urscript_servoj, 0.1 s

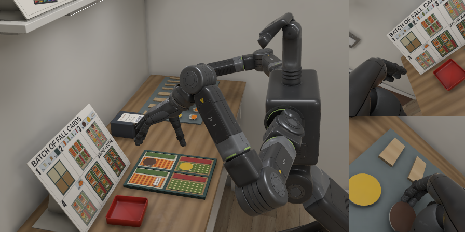R joints 77 74 -84 90 70 -44 24, 539 -449 822, 1 0 -100, 100 0 1, 48, tips 15 11 124, 24 74 125, 6 75 125, -10 40 60, -21 39 54. L joints 120 84 -63 110 94 -104 26, 359 422 1168, 0 0 -100, -100 0 0, 96, tips 15 12 123, 21 -106 124, 4 -106 125, -13 -107 122, -28 -104 102. Torso joints 234. Base. Camera 69 1291 1725, 25 -85 -47, -96 -26 -3
servoj([1.3480, 1.2834, -1.4610, 1.5748, 1.2204, -0.7617, 0.4267]) # right
rq_move(127) # right
set_thumb([0.015, 0.011, 0.124]) # right
set_index([0.024, 0.074, 0.125]) # right
set_middle([0.006, 0.075, 0.125]) # right
set_ring([-0.010, 0.040, 0.060]) # right
set_little([-0.021, 0.039, 0.054]) # right
servoj([2.0923, 1.4633, -1.1025, 1.9139, 1.6341, -1.8135, 0.4536]) # left
rq_move(0) # left
set_thumb([0.015, 0.012, 0.123]) # left
set_index([0.021, -0.106, 0.124]) # left
set_middle([0.004, -0.106, 0.125]) # left
set_ring([-0.013, -0.107, 0.122]) # left
set_little([-0.028, -0.104, 0.102]) # left
set_torso([0.234])
set_base([0.000, 0.000, 0.0000])

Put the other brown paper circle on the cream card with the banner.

servoj([1.3546, 1.2854, -1.4560, 1.5794, 1.2224, -0.7704, 0.4256]) # right
rq_move(167) # right
set_thumb([0.016, 0.025, 0.123]) # right
set_index([0.023, 0.068, 0.124]) # right
set_middle([0.006, 0.070, 0.124]) # right
set_ring([-0.010, 0.041, 0.057]) # right
set_little([-0.021, 0.040, 0.053]) # right
set_base([0.000, 0.000, -0.0001])
